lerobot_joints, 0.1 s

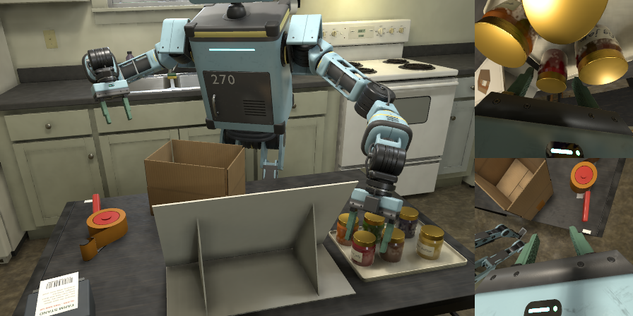R joints 47 64 -15 124 85 -88 -13, 427 -307 1023, 27 37 -89, 82 -58 1, 60. L joints 68 51 -53 56 -102 56 -24, 610 496 812, 40 -15 -91, 33 94 -1, 76. Torso joints 465. Base. Camera 1418 447 1362, -87 -30 -39, -31 95 -3
{"right_j1.pos": 47.0, "right_j2.pos": 64.4, "right_j3.pos": -15.1, "right_j4.pos": 124.1, "right_j5.pos": 84.5, "right_j6.pos": -87.7, "right_j7.pos": -12.6, "right_grip.pos": 54, "left_j1.pos": 68.4, "left_j2.pos": 50.7, "left_j3.pos": -53.0, "left_j4.pos": 55.9, "left_j5.pos": -101.8, "left_j6.pos": 56.4, "left_j7.pos": -24.3, "left_grip.pos": 69, "t1.pos": 465.0, "forward.pos": 0.0, "left.pos": 0.0, "turn_left.pos": 0.0}

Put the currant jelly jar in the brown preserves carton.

{"right_j1.pos": 47.0, "right_j2.pos": 64.3, "right_j3.pos": -15.1, "right_j4.pos": 124.0, "right_j5.pos": 84.5, "right_j6.pos": -87.7, "right_j7.pos": -12.6, "right_grip.pos": 54, "left_j1.pos": 68.4, "left_j2.pos": 50.7, "left_j3.pos": -53.0, "left_j4.pos": 55.9, "left_j5.pos": -101.9, "left_j6.pos": 56.3, "left_j7.pos": -24.3, "left_grip.pos": 69, "t1.pos": 465.1, "forward.pos": 0.1, "left.pos": -0.3, "turn_left.pos": 0.0}
